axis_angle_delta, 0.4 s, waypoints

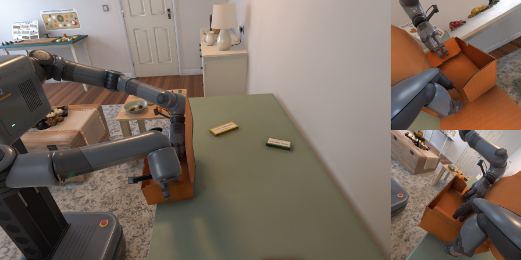R 636 -163 837, -1 4 -100, -14 99 4, 59, tips 17 13 124, 27 85 125, 6 91 125, -13 40 66. L 619 56 799, -14 -3 -99, -19 98 -1, 0, tips 17 -36 123, 24 -50 124, 6 -49 123, -13 -48 121. Base. Camera 792 -711 1406, -8 84 -53, 100 6 -6

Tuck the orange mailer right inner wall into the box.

right position: 0.7 -0.2 -0.7; rotation: -0.54 0.04 0.84 3.4; gripper: 5.5; thumb: 0.0 0.5 0.0; index: 0.0 0.2 0.0; middle: 0.0 0.0 -0.1; ring: 0.0 0.0 0.1
left position: -0.2 0.1 -1.4; rotation: 0.06 0.99 -0.09 1.6; thumb: 0.3 -2.4 -0.9; index: -0.1 1.3 -0.5; middle: 0.0 0.4 -0.2; ring: 0.0 0.2 -0.1
base: 0.0 0.0 0.0
